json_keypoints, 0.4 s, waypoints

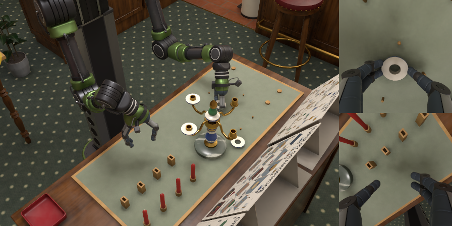R 524 -249 145, 13 -4 -99, -56 -83 -4, 65, tips 0 -42 145, 12 41 146, -12 41 146. L 552 184 29, -1 1 -100, 72 -69 -2, 49, tips 0 33 145, 12 -33 146, -12 -33 146. Base. Camera 1182 -725 1112, -50 48 -72, 72 70 -4
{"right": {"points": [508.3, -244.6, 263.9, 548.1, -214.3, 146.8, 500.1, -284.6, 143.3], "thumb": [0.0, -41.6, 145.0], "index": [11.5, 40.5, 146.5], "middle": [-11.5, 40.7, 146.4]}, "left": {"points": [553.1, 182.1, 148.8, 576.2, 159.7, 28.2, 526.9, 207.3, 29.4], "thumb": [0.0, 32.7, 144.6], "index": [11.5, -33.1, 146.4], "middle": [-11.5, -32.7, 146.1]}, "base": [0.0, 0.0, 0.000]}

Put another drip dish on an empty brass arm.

{"right": {"points": [508.2, -244.7, 264.0, 548.0, -214.3, 146.9, 500.0, -284.6, 143.3], "thumb": [0.0, -41.9, 145.0], "index": [11.5, 40.9, 146.5], "middle": [-11.5, 41.0, 146.4]}, "left": {"points": [557.0, 176.3, 183.8, 575.0, 159.0, 63.4, 536.1, 196.4, 64.3], "thumb": [0.0, 20.2, 141.8], "index": [11.5, -22.4, 144.6], "middle": [-11.5, -22.0, 144.2]}}
